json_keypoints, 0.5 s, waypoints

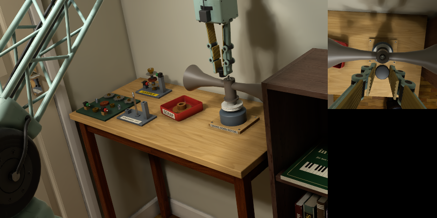R 966 269 230, -1 0 -100, -9 -100 0, 33. Camera -179 -688 794, 60 68 -42, 68 -71 -17
{"arm": {"points": [967.8, 269.2, 349.8, 968.9, 296.1, 229.9, 963.9, 242.9, 229.8]}}

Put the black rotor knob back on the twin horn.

{"arm": {"points": [995.1, 269.4, 349.0, 995.4, 291.5, 229.1, 995.6, 248.1, 229.0]}}
